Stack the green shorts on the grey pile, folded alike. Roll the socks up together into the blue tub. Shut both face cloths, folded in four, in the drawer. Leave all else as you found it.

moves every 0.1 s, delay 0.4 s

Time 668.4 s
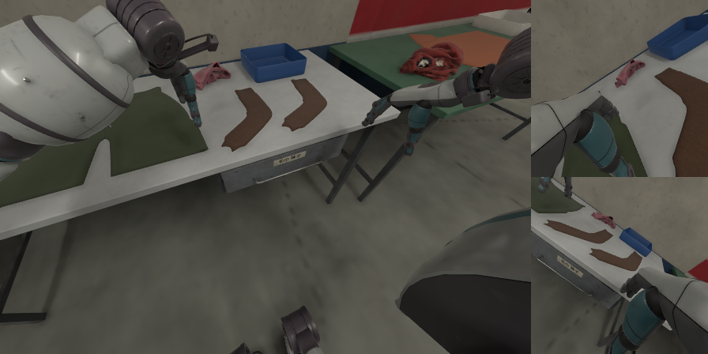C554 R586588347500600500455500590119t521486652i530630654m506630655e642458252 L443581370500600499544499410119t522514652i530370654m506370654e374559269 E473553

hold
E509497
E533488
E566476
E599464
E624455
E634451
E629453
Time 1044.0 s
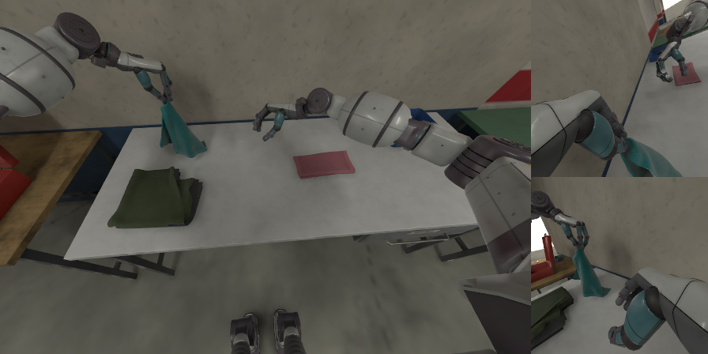C555 R496625391441574469446492584045t521525653i530590655m506590654e626582309 L406597410512599503427511432000t523456654i530437655m505444652e351558285 E494554

R508498499497500504500 L526473488500502498500
R507500499497500504500 L525477488
R506499500496500504500 L524480488500501498500
R506498500496500504500 L524482488500501498500
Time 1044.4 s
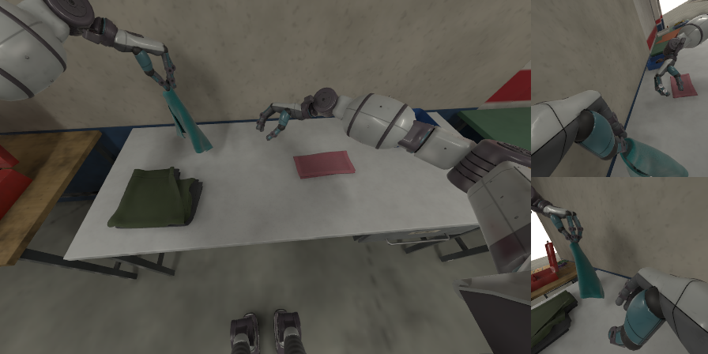C555 R499624391436568464446494584045t521525653i530590655m506590654e627584307 L416582406514599503426512434000t523456654i530437655m505444652e351553285 E494554

R506500499497500504500 L524487486500502498500
R506500499497501504500 L523489485e498494499
R505499499496501503500 L522490484
R505500499496501503500 L521490484500501499500
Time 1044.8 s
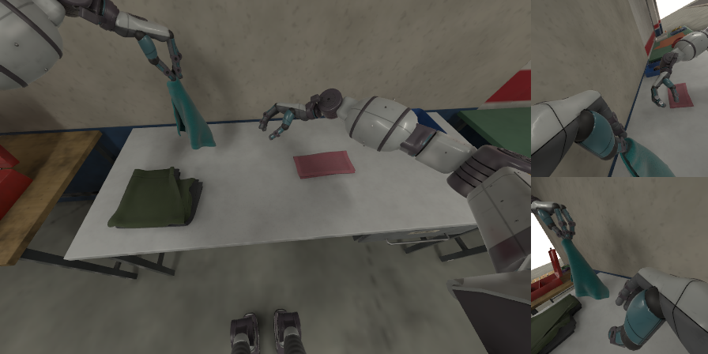C555 R502623391433563461446495584045t521525653i530590655m506590654e628586305 L427572401516599503425514435000t523456654i530437655m505444652e351550285 E494554

R504499499497500503500 L521491483
R504500499497500503500 L520493483500501499500
R503500499497501503500 L519494484
R503500499497501503500 L517494484500501499500
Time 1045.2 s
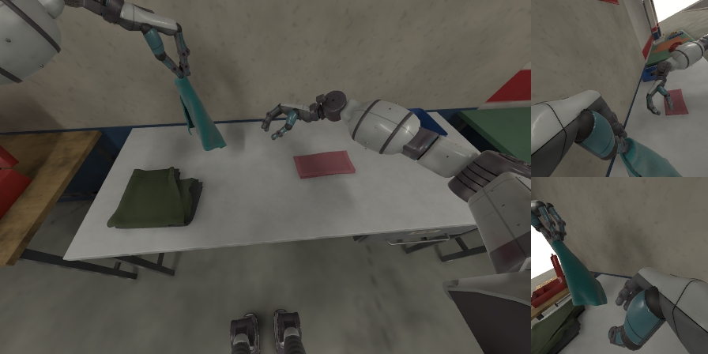C555 R505622390429557458447496585045t521525653i530590655m506590654e629588303 L437567394517599503425515436000t523456654i530436655m505444652e350547284 E494554

R503501499497500503500 L516495484
R503500499498500502500 L515496485501501499500e498496496
R503500499498501502500 L515497486
R502499500498501502500 L514497486
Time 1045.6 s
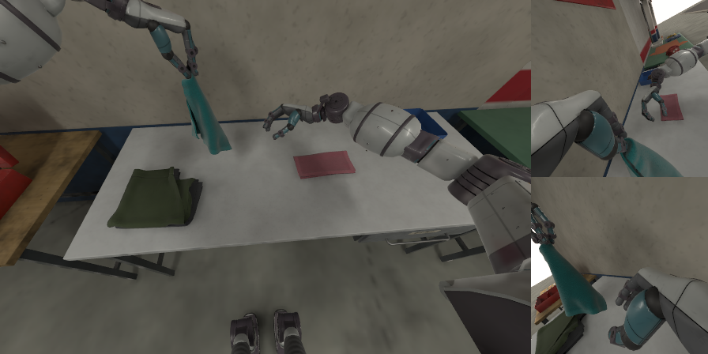C555 R506622389426552457448498586045t521525653i530590655m506590654e630590301 L446564387518598503424516437000t523456654i530436655m505444652e349546283 E494554

R502502499498500502500 L513500486
R502500500498500502500 L513499487500501499500
R502500500 L513498487
R502500499498500501500 L511500488
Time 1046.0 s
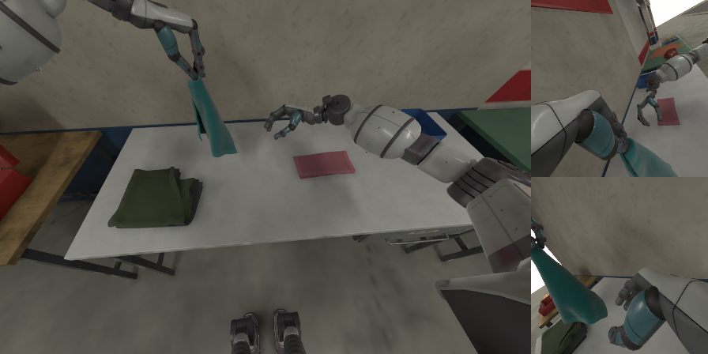C555 R507622390424548456449499586045t521525653i530590655m506590654e630592301 L452563381519598504424517438000t523456654i530436655m505444652e349545283 E494554

R501499499499500501500 L507499493
hold
hold
hold
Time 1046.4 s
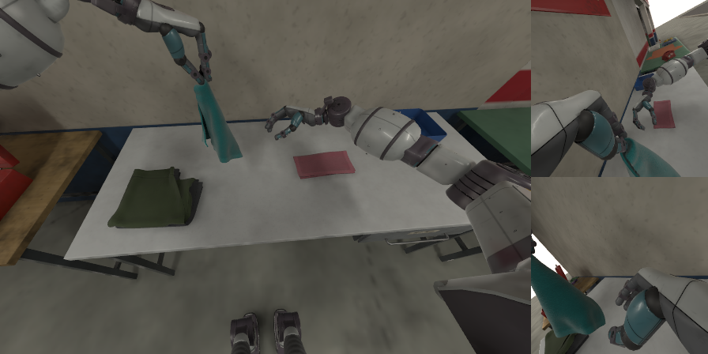C555 R508622389423545455449500586045t521525653i530590655m506590654e630593300 L458562375519598504423518438000t523456654i530436655m505444652e348545282 E494554

hold
L500500499
hold
hold
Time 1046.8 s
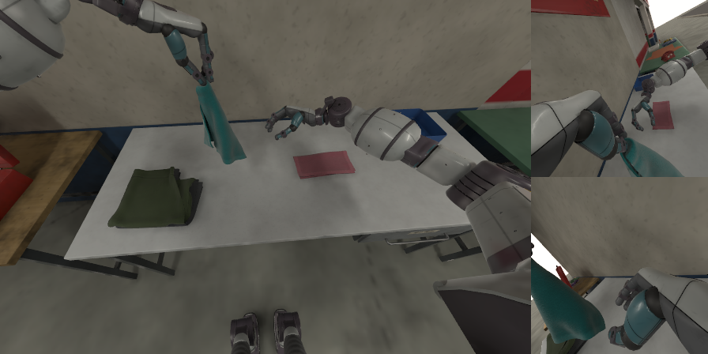C555 R508622389423544454449500586045t521525653i530590655m506590654e630593299 L459562374519598504423518438000t523456654i530436655m505444652e348545282 E494554

hold
hold
hold
hold
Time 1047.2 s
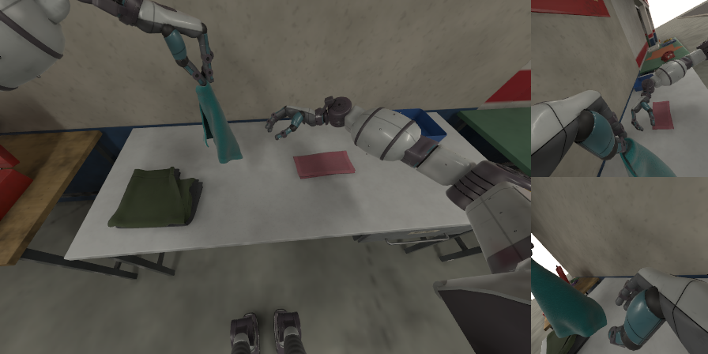C555 R508622389423544454449500586045t521525653i530590655m506590654e630593299 L459562374519598504423518439000t523456654i530436655m505444652e348546282 E494554

hold
hold
hold
hold
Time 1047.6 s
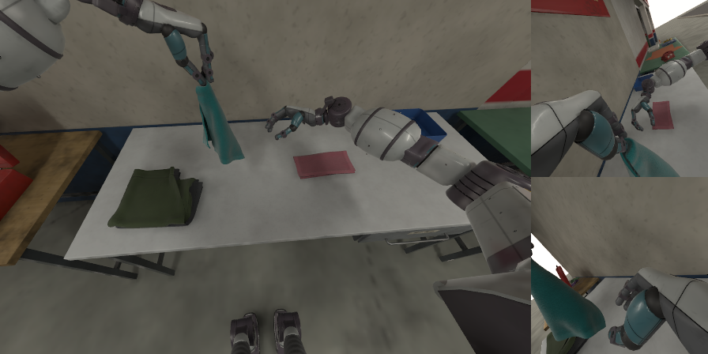C555 R508622389423544454449500586045t521525653i530590655m506590654e630593299 L459562374519598504423518439000t523456654i530436655m505444652e348546282 E494554

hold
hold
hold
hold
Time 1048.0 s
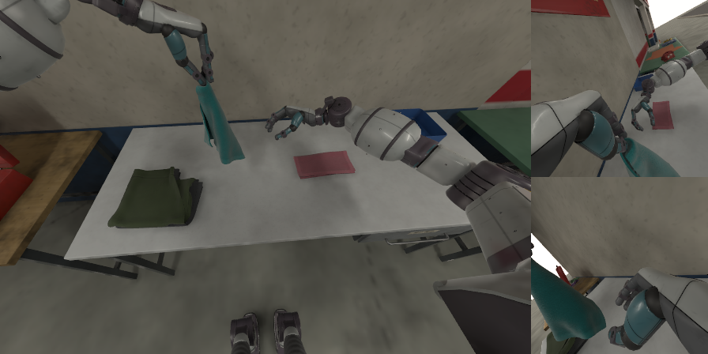C555 R508622389423544454449500586045t521525653i530590655m506590654e630593299 L459562374519598504423518439000t523456654i530436655m505444652e348546282 E494554

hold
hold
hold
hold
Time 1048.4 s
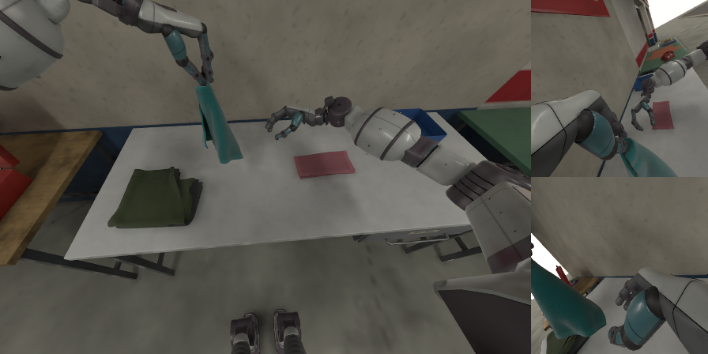C555 R508622389423544454449500586045t521525653i530590655m506590654e630593299 L459562374519598504423518439000t523456654i530436655m505444652e348546282 E494554

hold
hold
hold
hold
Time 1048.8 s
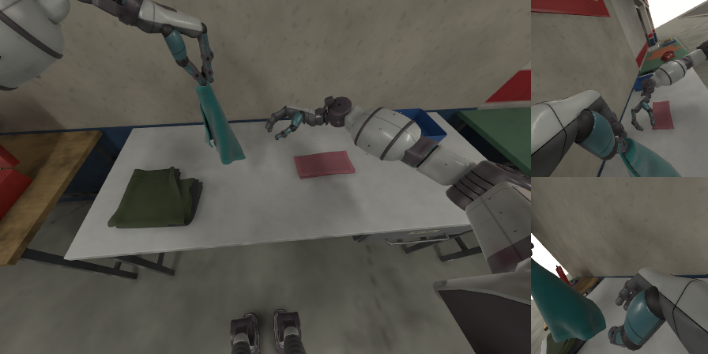C555 R508622389423544454449500586045t521525653i530590655m506590654e630593299 L459562374519598504423518439000t523456654i530436655m505444652e348546282 E494554

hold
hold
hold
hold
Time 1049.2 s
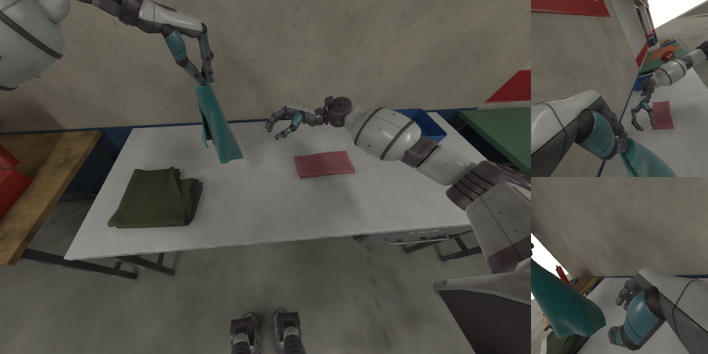C555 R508622389423544454449500586045t521525653i530590655m506590654e630593299 L459562374519598504423518439000t523456654i530436655m505444652e348546282 E494554

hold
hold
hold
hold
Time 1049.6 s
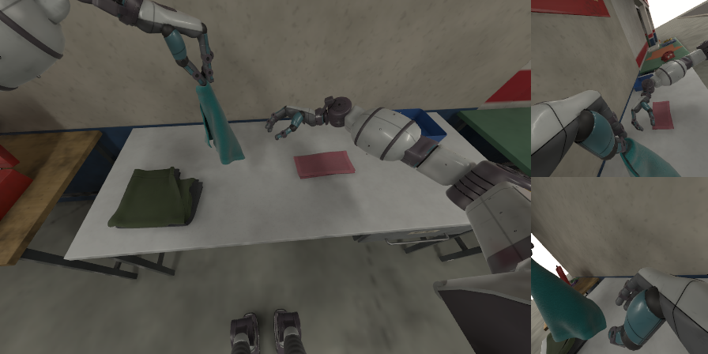C555 R508622389423544454449500586045t521525653i530590655m506590654e630593299 L459562374519598504423518439000t523456654i530436655m505444652e348546282 E494554

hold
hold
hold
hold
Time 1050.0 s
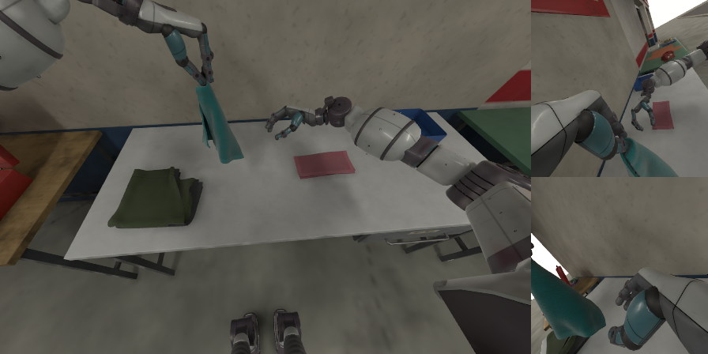C555 R508622389423544454449500586045t521525653i530590655m506590654e630593299 L459562374519598504423518439000t523456654i530436655m505444652e348546282 E494554

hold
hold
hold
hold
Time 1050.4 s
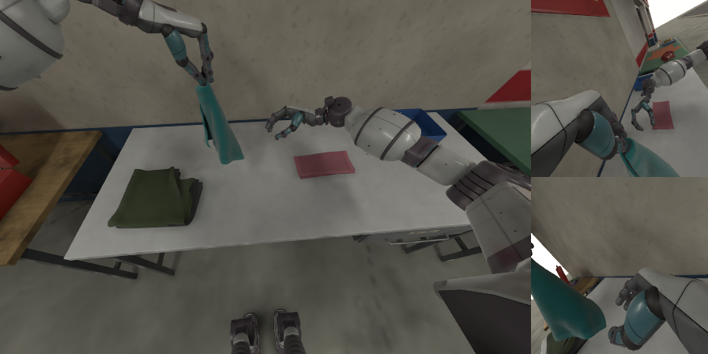C555 R508622389423544454449500586045t521525653i530590655m506590654e630593299 L459562374519598504423518439000t523456654i530436655m505444652e348546282 E494554

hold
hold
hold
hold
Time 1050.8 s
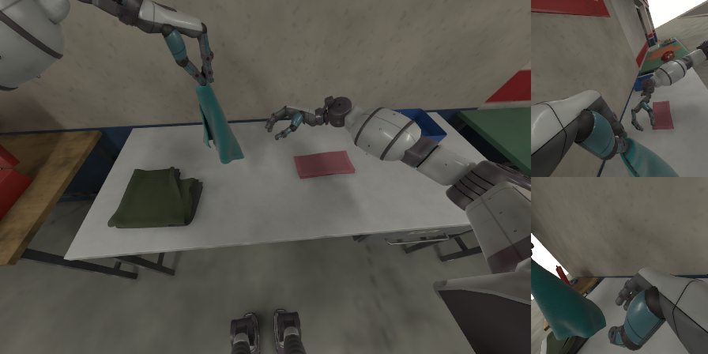C555 R508622389423544454449500586045t521525653i530590655m506590654e630593299 L459562374519598504423518439000t523456654i530436655m505444652e348546282 E494554

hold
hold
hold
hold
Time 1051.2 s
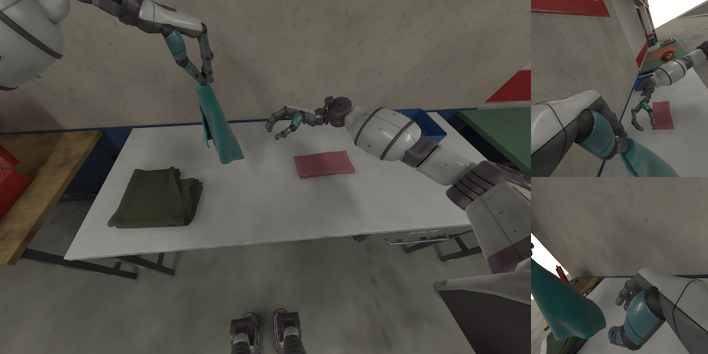C555 R508622389423544454449500586045t521525653i530590655m506590654e630593299 L459562374519598504423518439000t523456654i530436655m505444652e348546282 E494554

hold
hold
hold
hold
